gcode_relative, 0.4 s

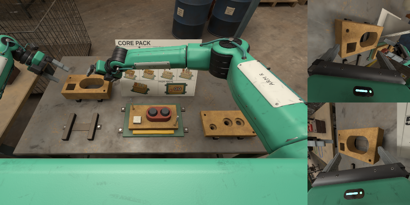R 611 264 150, 25 64 -73, 23 -77 -60, 110. L 626 468 151, 0 -65 -76, 1 -76 65, 110. Base. Head 0 57. Camera 126 4 670, 54 0 -84, 0 -100 0

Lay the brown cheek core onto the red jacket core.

T1 G91 G1 X0.7 Y2.0 Z0.2 A0.1 B0.1 C-0.3 S110.0
T2 G91 G1 X0.3 Y0.0 Z0.6
